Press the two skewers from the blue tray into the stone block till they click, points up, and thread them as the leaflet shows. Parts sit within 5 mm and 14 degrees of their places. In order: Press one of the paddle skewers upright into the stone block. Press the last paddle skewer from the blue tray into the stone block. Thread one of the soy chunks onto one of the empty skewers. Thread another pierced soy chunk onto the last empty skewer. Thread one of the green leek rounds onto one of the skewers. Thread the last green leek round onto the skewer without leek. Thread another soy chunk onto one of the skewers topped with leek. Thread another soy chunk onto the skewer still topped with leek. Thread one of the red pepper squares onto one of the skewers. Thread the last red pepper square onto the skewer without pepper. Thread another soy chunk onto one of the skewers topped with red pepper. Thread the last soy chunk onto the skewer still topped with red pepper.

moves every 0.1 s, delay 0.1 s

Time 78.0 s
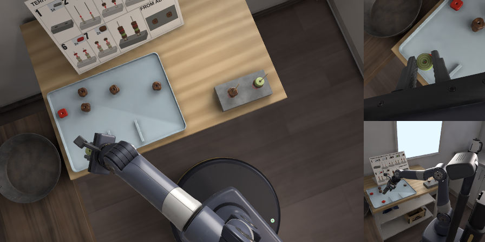C583 R432733257439579512520500598026e527660200

R550483523500515500500
R551485523500516500500
R549487523500516499500
R550486523500516499500
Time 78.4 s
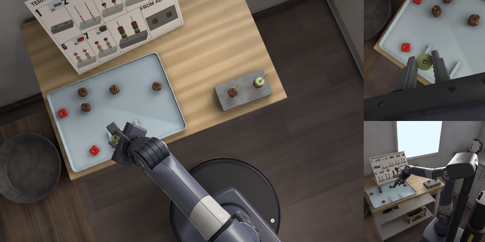C583 R454726267444578526542501591026e540658192

R551486523500516500500
R552486523500516500500
R550486523500516499500
R551487523500516499500
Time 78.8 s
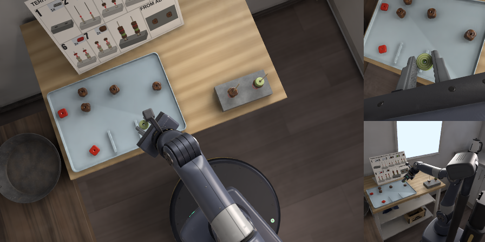C583 R476720276451579538562501578026e547657183

R551487523500516500500
R551487523500516500500
R551487523500515499500
R552488523500516499500
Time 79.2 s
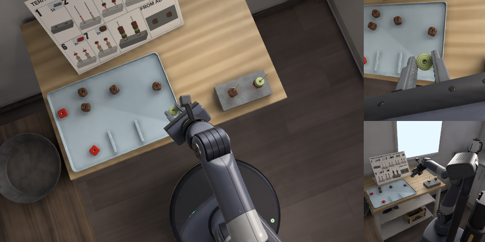C583 R498714285462579548579501561026e548658178

R551490522500516499500
R552490523501516499500
R552493523500514499500
R551495522500511500500
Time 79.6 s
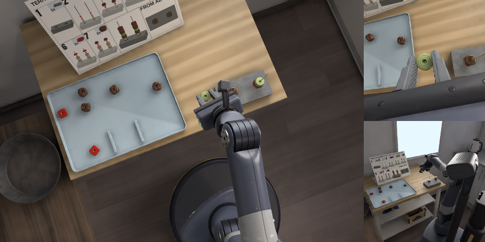C583 R521709294474579556591500541026e546658177

R548498521500508500500
R543501519
R530502513500502499500
R518502508
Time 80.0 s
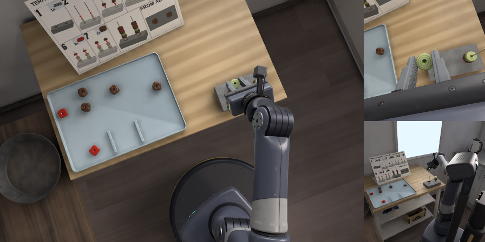C583 R541709302479579558595501533026e545657184

R508501504
hold
hold
R500500500
hold
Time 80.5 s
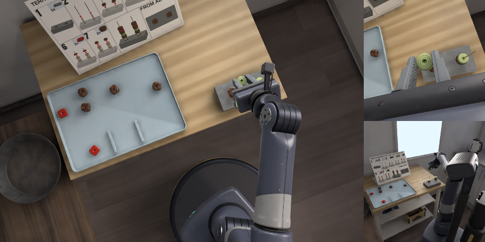C583 R544709304480579558595500532026e545657186

hold
hold
R499500500
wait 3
R500504500
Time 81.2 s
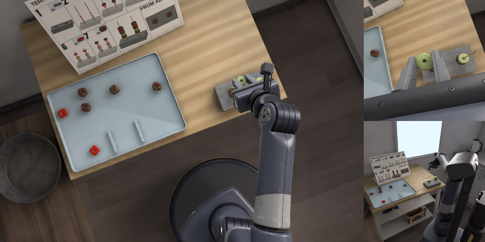C583 R544709304480579558595500532026e545657186

R500509500
R500512500
R500514500
R500517500
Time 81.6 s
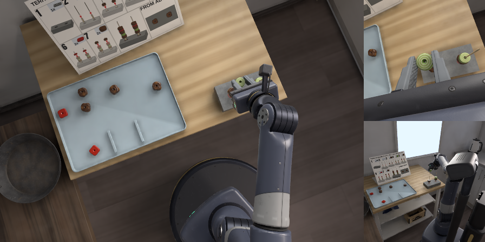C583 R544713304480579558595500532026e545657186

R500521500
R500528499
R500535499
R501538500
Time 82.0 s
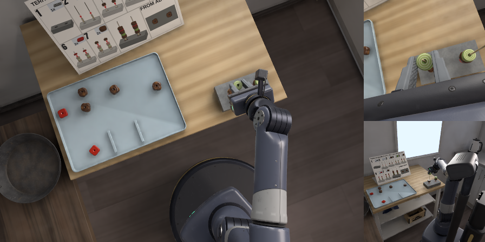C583 R544724304480579558595500532026e545657188

R500536500
R500527500
R500519500
R500513500
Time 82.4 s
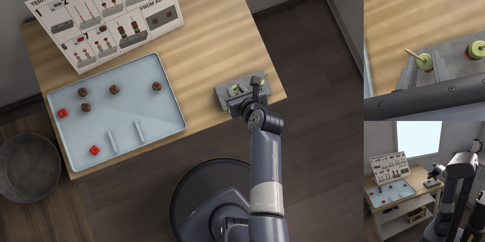C583 R544738304481579558595500532026e546657193

R500508499
R500504499
hold
hold
R500500500
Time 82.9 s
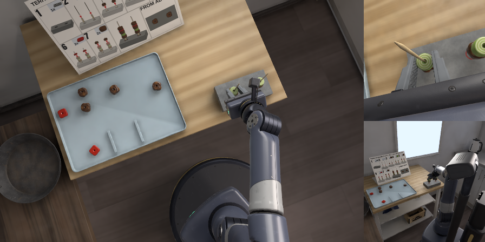C583 R544741304481579558595500532026e546658194

hold
hold
hold
R500500500500500500509
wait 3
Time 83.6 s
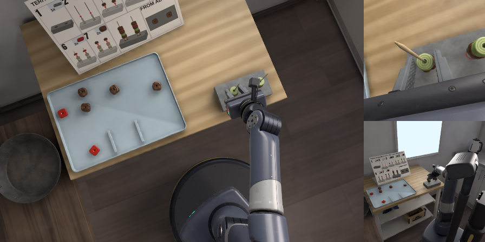C583 R544741304481579558595500532035e546658194

R501498498
R502494495
R502487490
R501476482
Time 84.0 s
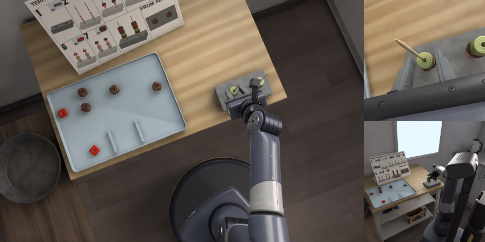C583 R544740303481579558595500532035e546657193

R492472477500499500509
R473478480
R456488485500498500500
R449496492500497500500
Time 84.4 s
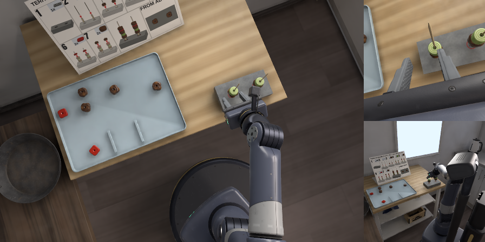C583 R539730294480579558595500532044e544657180

R445501496500496501500
R444505498500496501500
R446507499500496500500
R447508501500496501500
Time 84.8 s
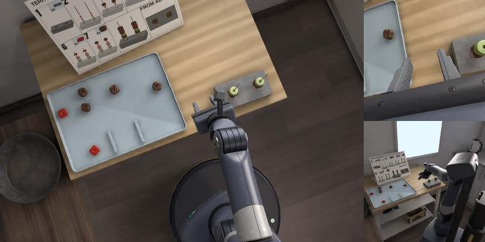C583 R516730292477579557593500537044e546657180

R446509502500496501500
R445509502500496501500
R447509504500496501500
R446510506500496501500
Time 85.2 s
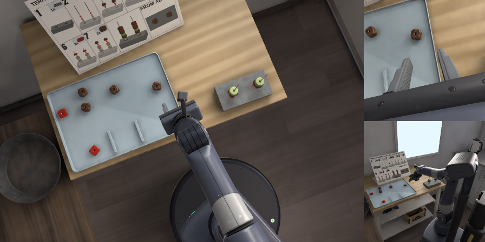C583 R492734293474579556591500542044e543657190

R448510508500496500500
R447511510500496500500
R449512513500496501500
R452512517500497501500
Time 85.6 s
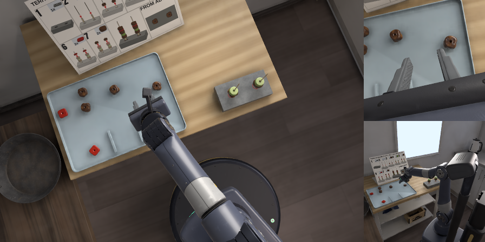C583 R468738297472579554588500547044e532660203

R454512521500497500500
R460512523
R469511522
R479507517
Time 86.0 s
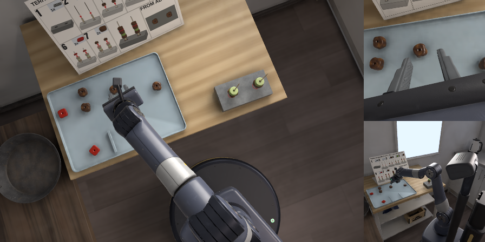C583 R450743304470579553587500550044e518666216

R489503510
R496500504
hold
R501499500
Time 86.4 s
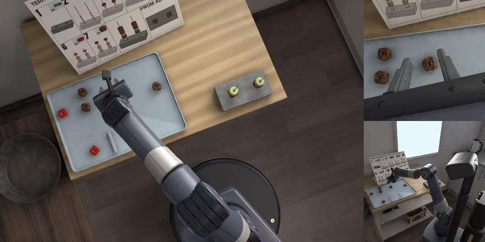C583 R442746311470579553586500550044e513670221

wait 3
R502499500
R502498500
R502498499
hold
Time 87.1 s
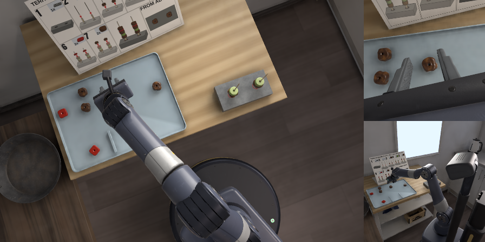C583 R442746311469579553586500550044e513670221

hold
R501504500
R501510500
R501516500
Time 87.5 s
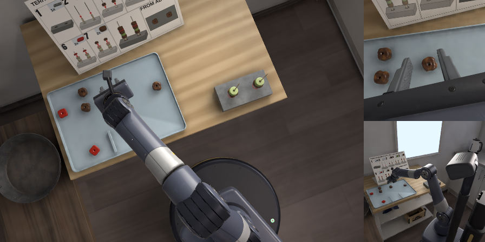C583 R442747311469579553586500550044e513670221

R501520499
R501519499
R500516499
R501513499
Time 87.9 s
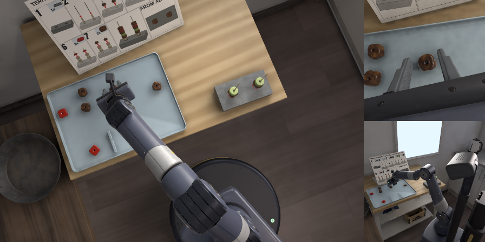C583 R442755311469579553586500550044e512672223

R501509500
R501505500
hold
hold
